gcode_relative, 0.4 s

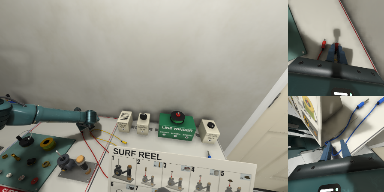R 204 -314 41, 32 59 -74, 88 -47 1, 28. L 536 442 38, 37 53 -76, 82 -58 0, 10. Base. Camera 117 14 589, 82 12 -56, 15 -99 0

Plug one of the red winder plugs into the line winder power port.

T1 G91 G1 X66.0 Y-22.2 Z55.7 A-0.7 B0.6 C-1.5 S28.4
T2 G91 G1 X-17.3 Y-76.2 Z46.1 A-1.2 B0.5 C-7.8 S0.0
